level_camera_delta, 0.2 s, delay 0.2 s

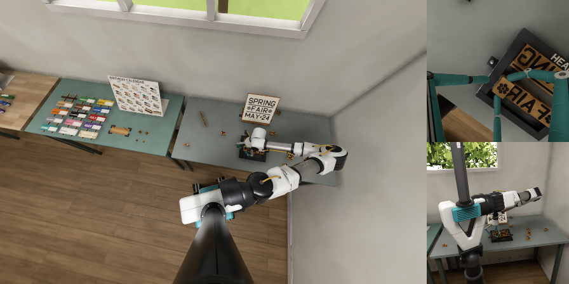R 235 1101 367, -15 99 1, 98 15 -9, 43, tips 0 -26 171, 26 13 173, -25 13 173. Base. Camera 1122, 0 93 36, 100 1 0

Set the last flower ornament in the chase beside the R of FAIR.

R500514499500500500485t500500500i496500499m504499499
